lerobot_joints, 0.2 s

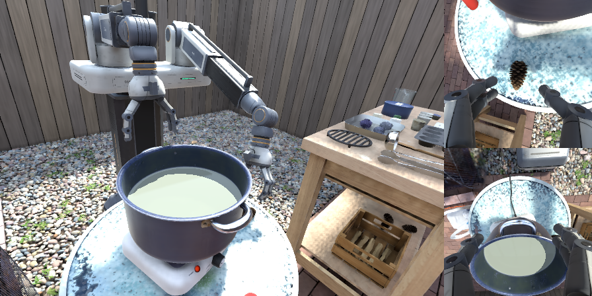R joints 11 91 15 1 -83 -100, 513 -250 989, 14 0 -99, 0 100 0, 116, tips 0 -67 145, 12 66 147, -12 66 147. L joints -9 72 225 21 -56 4, 712 -11 797, 24 -34 -91, -97 -11 -21, 68, tips 0 44 146, 12 -42 147, -12 -42 147. Torso joints 715. Camera 1060 -517 1239, -63 64 -44, 67 73 9
{"right_j1.pos": 10.5, "right_j2.pos": 90.9, "right_j3.pos": 14.8, "right_j4.pos": 1.3, "right_j5.pos": -82.8, "right_j6.pos": -100.5, "right_grip.pos": 92, "right_thumb_x.pos": 0.0, "right_thumb_y.pos": -67.1, "right_thumb_z.pos": 145.4, "right_index_x.pos": 11.5, "right_index_y.pos": 66.1, "right_index_z.pos": 146.7, "right_middle_x.pos": -11.5, "right_middle_y.pos": 66.1, "right_middle_z.pos": 146.7, "left_j1.pos": -9.3, "left_j2.pos": 71.5, "left_j3.pos": 224.6, "left_j4.pos": 20.9, "left_j5.pos": -55.7, "left_j6.pos": 4.3, "left_grip.pos": 54, "left_thumb_x.pos": 0.0, "left_thumb_y.pos": 43.7, "left_thumb_z.pos": 145.7, "left_index_x.pos": 11.5, "left_index_y.pos": -41.6, "left_index_z.pos": 146.7, "left_middle_x.pos": -11.5, "left_middle_y.pos": -41.6, "left_middle_z.pos": 146.7, "t1.pos": 715.0}

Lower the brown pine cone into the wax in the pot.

{"right_j1.pos": 10.5, "right_j2.pos": 90.9, "right_j3.pos": 14.7, "right_j4.pos": 1.3, "right_j5.pos": -82.8, "right_j6.pos": -100.5, "right_grip.pos": 92, "right_thumb_x.pos": 0.0, "right_thumb_y.pos": -67.6, "right_thumb_z.pos": 145.2, "right_index_x.pos": 11.5, "right_index_y.pos": 65.7, "right_index_z.pos": 146.2, "right_middle_x.pos": -11.5, "right_middle_y.pos": 65.7, "right_middle_z.pos": 146.2, "left_j1.pos": -9.3, "left_j2.pos": 71.5, "left_j3.pos": 224.5, "left_j4.pos": 20.9, "left_j5.pos": -55.7, "left_j6.pos": 4.2, "left_grip.pos": 53, "left_thumb_x.pos": 0.0, "left_thumb_y.pos": 43.5, "left_thumb_z.pos": 145.7, "left_index_x.pos": 11.5, "left_index_y.pos": -40.6, "left_index_z.pos": 146.7, "left_middle_x.pos": -11.5, "left_middle_y.pos": -40.6, "left_middle_z.pos": 146.7, "t1.pos": 715.0}
